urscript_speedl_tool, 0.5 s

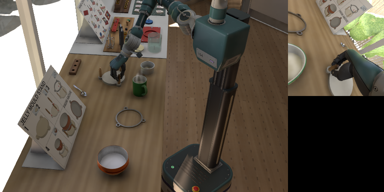R -128 1112 1540, 0 100 -1, -84 0 -54, 8, tips 15 33 125, 25 58 126, 6 54 125, -10 43 56, -22 42 51. Base. Camera 1168, 1 63 78, 100 -2 0

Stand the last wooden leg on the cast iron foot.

speedl(in_tool([0.000, 0.001, 0.001, 0.00, 0.00, 0.00]), a=5)
rq_move(189)
set_thumb([-0.001, -0.021, 0.001])
set_index([-0.001, 0.025, -0.001])
set_middle([0.000, 0.028, 0.001])
set_ring([0.000, 0.000, 0.007])
set_little([0.000, 0.000, 0.000])
set_base([0.000, 0.000, 0.000])
